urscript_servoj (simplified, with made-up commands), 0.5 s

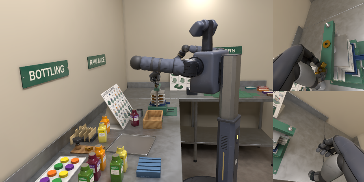R joints 124 76 -110 116 87 -65 27, 500 -320 1168, 0 0 -100, 97 26 0, 52, tips 15 13 124, 21 80 125, 4 80 125, -13 81 122, -27 83 109. L joints 98 27 -97 115 61 -67 67, 486 -15 1079, 0 0 -100, -87 50 0, 6, tips 16 -32 124, 16 -61 126, 7 -45 63, -10 -43 56, -22 -42 51. Torso joints 762. Base. Camera -547 1422 1414, 64 -74 -21, -76 -65 -5
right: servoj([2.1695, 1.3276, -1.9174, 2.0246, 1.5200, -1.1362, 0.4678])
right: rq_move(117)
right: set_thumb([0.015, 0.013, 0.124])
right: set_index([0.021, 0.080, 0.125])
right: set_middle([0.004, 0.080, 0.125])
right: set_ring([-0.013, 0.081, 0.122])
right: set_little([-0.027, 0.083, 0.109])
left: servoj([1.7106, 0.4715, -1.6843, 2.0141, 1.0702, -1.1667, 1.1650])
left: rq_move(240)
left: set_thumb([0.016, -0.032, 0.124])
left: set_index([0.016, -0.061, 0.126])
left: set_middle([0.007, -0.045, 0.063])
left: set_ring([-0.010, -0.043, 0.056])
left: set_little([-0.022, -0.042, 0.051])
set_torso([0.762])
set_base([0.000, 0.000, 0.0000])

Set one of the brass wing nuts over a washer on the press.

right: servoj([2.1685, 1.3273, -1.9178, 2.0225, 1.5207, -1.1351, 0.4661])
right: rq_move(116)
right: set_little([-0.028, 0.083, 0.109])
left: servoj([1.6845, 0.5288, -1.6763, 1.9707, 1.2073, -0.9812, 0.7592])
left: rq_move(255)
left: set_thumb([0.017, -0.043, 0.120])
left: set_index([0.018, -0.050, 0.122])
left: set_ring([-0.010, -0.043, 0.055])
left: set_little([-0.021, -0.042, 0.051])
set_base([0.000, 0.000, -0.0004])
